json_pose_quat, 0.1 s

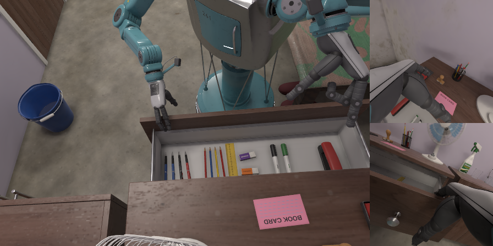R 494 58 144, -4 39 -92, 83 52 19, 96, tips 15 -12 123, 21 105 124, 4 107 125. L 409 456 493, 71 7 -70, 24 -96 15, 72, tips 15 12 123, 16 -105 124, 6 -44 74. Camera 748 478 930, -29 -40 -87, -68 72 -11
{"right": {"position": [0.494, 0.058, 0.144], "rotation": [0.110, -0.460, -0.865, -0.166], "gripper": 0.096, "thumb": [0.015, -0.012, 0.123], "index": [0.021, 0.105, 0.124], "middle": [0.004, 0.107, 0.125]}, "left": {"position": [0.409, 0.456, 0.493], "rotation": [0.020, 0.910, 0.140, 0.390], "gripper": 0.072, "thumb": [0.015, 0.012, 0.123], "index": [0.016, -0.105, 0.124], "middle": [0.006, -0.044, 0.074]}}

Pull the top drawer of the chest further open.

{"right": {"position": [0.490, 0.054, 0.134], "rotation": [0.115, -0.464, -0.864, -0.158], "gripper": 0.088, "index": [0.019, 0.096, 0.127], "middle": [0.004, 0.106, 0.125]}, "left": {"position": [0.411, 0.458, 0.459], "rotation": [0.079, 0.910, 0.185, 0.363], "index": [0.016, -0.106, 0.124], "middle": [0.006, -0.043, 0.075]}}
